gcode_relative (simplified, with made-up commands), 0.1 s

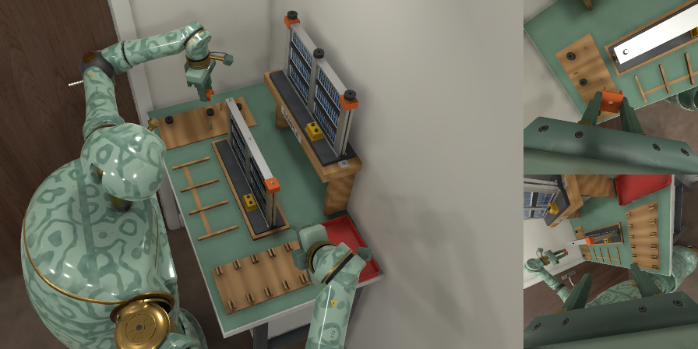R 433 -140 326, -3 70 -71, 4 -71 -70, 69. L 384 501 207, 7 1 -100, -59 -81 -5, 32. Base. Camera 176 -625 1259, 20 58 -79, 95 -32 1

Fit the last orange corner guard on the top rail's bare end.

T2 G91 G1 X2.0 Y-4.6 Z6.2 A0.3 B0.1 C-4.2 S26.7
